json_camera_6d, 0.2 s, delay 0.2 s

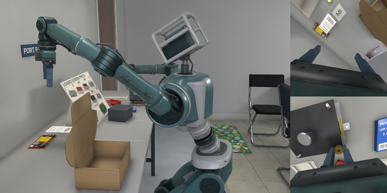R -99 4 1906, 1 97 24, -8 24 -97, 26. L -383 -65 1037, -10 95 29, 43 30 -85, 110. Base. Camera 504, -1 -97 -23
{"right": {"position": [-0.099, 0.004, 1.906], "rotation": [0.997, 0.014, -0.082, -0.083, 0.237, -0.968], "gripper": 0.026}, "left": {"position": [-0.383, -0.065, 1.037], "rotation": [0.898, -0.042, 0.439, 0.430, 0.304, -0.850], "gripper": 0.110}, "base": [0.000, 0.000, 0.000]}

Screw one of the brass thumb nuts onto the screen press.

{"right": {"position": [-0.099, 0.004, 1.907], "rotation": [0.995, 0.024, -0.098, -0.101, 0.230, -0.968], "gripper": 0.018}, "left": {"position": [-0.383, -0.066, 1.038], "rotation": [0.898, -0.042, 0.439, 0.430, 0.304, -0.850], "gripper": 0.110}, "base": [0.000, 0.000, 0.000]}
